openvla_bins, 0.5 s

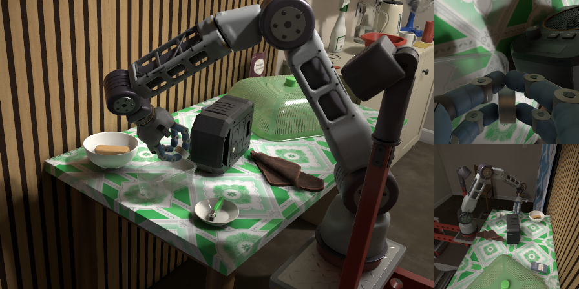R -106 9 1248, 40 49 78, 60 -78 18, 0, tips 18 -7 146, 18 6 146, -18 15 147, -18 -14 147. Base. Camera 1413, 8 -90 -43

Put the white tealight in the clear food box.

127 135 131 128 129 127 0 128 128 128 128 128 128 128 128 128 128 128 128 128 128 128
